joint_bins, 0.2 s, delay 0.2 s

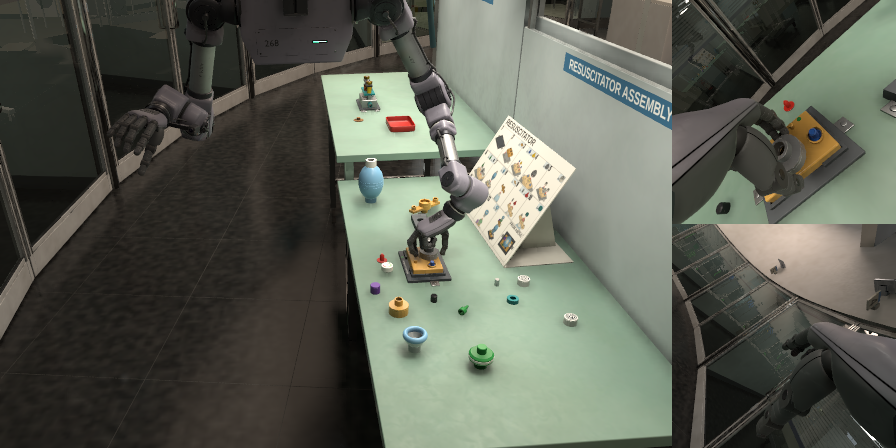R joints -20 14 135 -23 -35 16, 450 -343 472, 69 -31 -66, 71 12 69, 96, tips 15 -12 123, 26 105 124, 5 106 125, -16 106 122, -40 102 103. L joints -25 28 89 67 -74 -111, 159 353 52, -1 1 -100, 11 99 1, 61, tips 15 -9 124, 24 -84 125, 5 -86 125, -11 -41 63, -27 -38 58. Torso joints 645. Base. Camera 1662 25 916, -89 4 -45, 5 100 -2

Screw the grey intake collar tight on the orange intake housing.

128 128 128 128 128 128 255 128 128 128 128 128 128 128 128 128 128 128 128 128 128 128 109 123 139 118 184 191 161 128 128 128 128 128 128 128 128 128 128 128 129 128 128 128 128 128 128 128
